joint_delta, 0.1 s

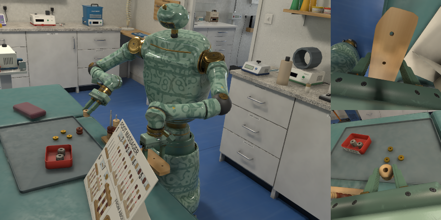R joints 40 56 -59 137 30 -101 -72, 486 -246 828, 79 -12 -61, -13 -99 2, 32. L joints 78 38 -71 77 105 -108 -40, 590 261 790, 0 0 -100, 93 -36 0, 68. Torso joints 235. Base. Camera 1511 901 1463, -78 -51 -37, -57 82 8

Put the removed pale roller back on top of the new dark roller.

R520347534523612251553495 L500500500500500500500495 B500500500
